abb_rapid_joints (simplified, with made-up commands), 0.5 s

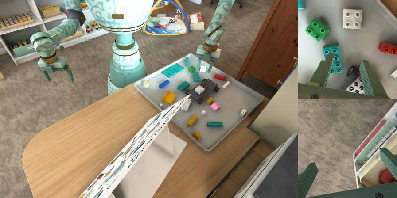R joints 7 -2 11 95 136 122 127, 372 -294 820, 0 0 -100, 0 100 0, 110. L joints 3 72 -37 101 80 -69 22, 291 456 844, 1 0 -100, 39 92 0, 46. Torso joints 443. Base. Camera 1057 169 1440, -67 0 -74, -2 100 1
T_ROB_R: MoveAbsJ [6.8,-1.6,11.2,95.0,135.8,121.9,126.6], v10, fine, tool0;
T_ROB_R: g_MoveTo 110.0;
T_ROB_L: MoveAbsJ [2.7,72.3,-37.3,101.1,80.2,-69.1,21.6], v10, fine, tool0;
T_ROB_L: g_MoveTo 46.4;
Set_torso [443.2];
Set_base [0.0,0.0,0.0];

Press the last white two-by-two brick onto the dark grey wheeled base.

T_ROB_R: MoveAbsJ [6.8,-1.6,11.2,94.9,135.7,121.9,126.6], v10, fine, tool0;
T_ROB_L: MoveAbsJ [-9.8,80.5,-38.5,104.3,74.2,-52.2,30.9], v150, fine, tool0;
